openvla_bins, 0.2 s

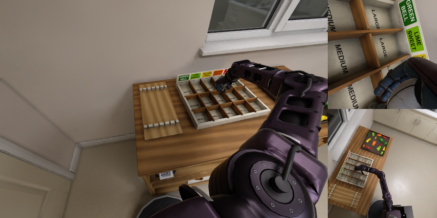R 338 -104 730, 40 60 69, -57 -43 70, 11, tips 13 28 104, 18 51 105, 3 52 106, -10 52 102, -23 54 92. Base. Head -34 49. Camera 583, 0 -66 -75

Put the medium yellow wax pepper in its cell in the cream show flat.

127 128 127 128 128 128 35 128 128 128 128 128 128 128 128 128 128 128 128 128 128 128 126 122 126 128 128
